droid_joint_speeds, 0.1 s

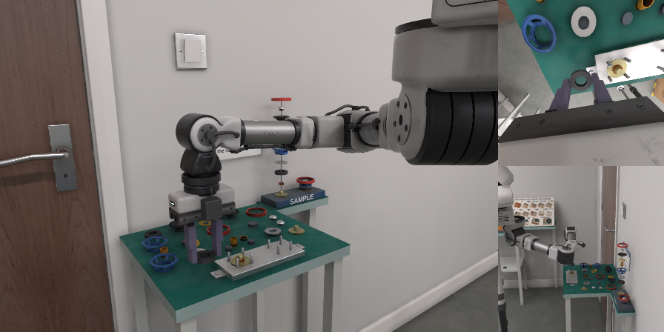R joints 52 81 -91 129 -98 95 -91, 605 84 54, 0 0 -100, -22 -98 0, 39. Torso joints 631. Base. Camera 121 467 354, 67 -70 -22, -73 -69 -2

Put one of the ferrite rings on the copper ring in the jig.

[0.57, 0.00, -0.08, 0.23, -0.03, -0.03, -0.33, 0.67, 0.001, 0.000, 0.000, 0.00]
